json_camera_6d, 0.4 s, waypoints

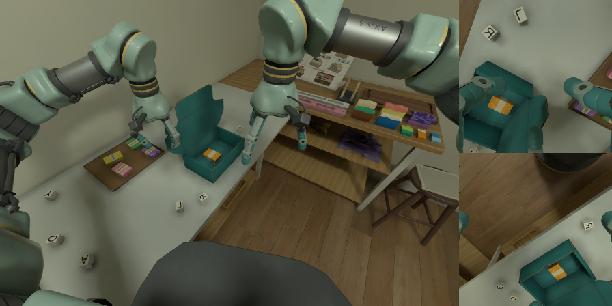R 90 -30 442, 0 71 70, -98 -14 14, 142, tips 0 -82 147, 71 41 147, -71 41 147. L -193 -38 536, 0 71 71, -90 31 -31, 67, tips 0 42 146, 36 -21 147, -36 -21 147. Base. Camera 1372, 0 -71 -70
{"right": {"position": [0.090, -0.030, 0.442], "rotation": [-0.195, 0.688, -0.698, -0.981, -0.138, 0.139], "gripper": 0.142, "thumb": [0.000, -0.082, 0.147], "index": [0.071, 0.041, 0.147], "middle": [-0.071, 0.041, 0.147]}, "left": {"position": [-0.193, -0.038, 0.536], "rotation": [0.440, 0.633, -0.637, -0.898, 0.313, -0.310], "gripper": 0.067, "thumb": [0.000, 0.042, 0.146], "index": [0.036, -0.021, 0.147], "middle": [-0.036, -0.021, 0.147]}, "base": [0.000, 0.000, 0.000]}

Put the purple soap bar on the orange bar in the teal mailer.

{"right": {"position": [0.090, -0.030, 0.442], "rotation": [-0.195, 0.689, -0.698, -0.981, -0.138, 0.138], "gripper": 0.142, "thumb": [0.000, -0.082, 0.147], "index": [0.071, 0.041, 0.147], "middle": [-0.071, 0.041, 0.147]}, "left": {"position": [-0.295, -0.079, 0.587], "rotation": [0.454, 0.629, -0.631, -0.891, 0.320, -0.323], "gripper": 0.068, "thumb": [0.000, 0.042, 0.146], "index": [0.037, -0.020, 0.147], "middle": [-0.036, -0.020, 0.147]}, "base": [0.000, 0.000, 0.000]}
